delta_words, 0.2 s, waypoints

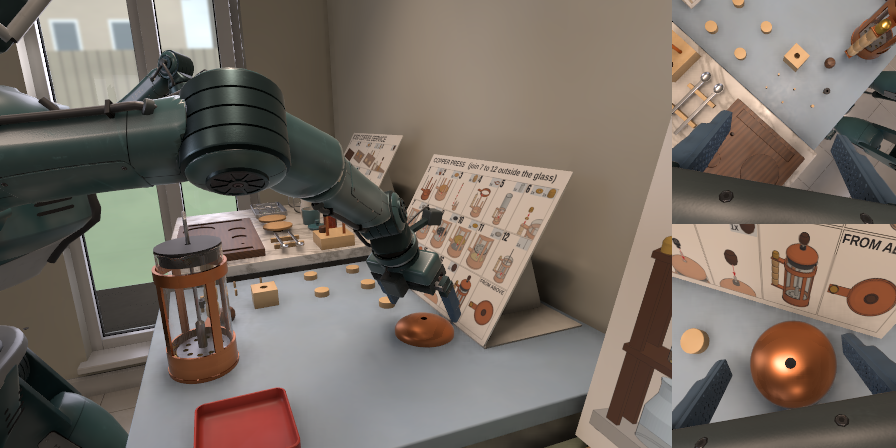R 128 316 674, 35 85 38, 73 0 -68, 108. L -295 57 979, 30 91 -28, -68 0 -73, 98. Base. Camera 367, -1 24 97, 100 6 0

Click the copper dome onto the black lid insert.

R down 2 tipaway 0 L right 0 B500500500
